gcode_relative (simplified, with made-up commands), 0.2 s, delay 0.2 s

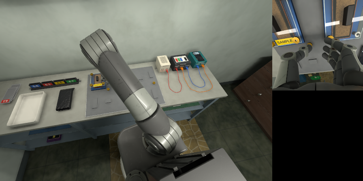R 641 119 95, 0 0 -100, -40 -92 0, 36, tips 0 -31 176, 30 29 178, 0 28 178, -30 28 178. Camera 5 132 894, 50 -20 -84, -36 -93 0

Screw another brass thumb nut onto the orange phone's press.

G91 G1 X-1.4 Y13.2 Z-3.8 A-0.1 B0.0 C7.7 S35.9
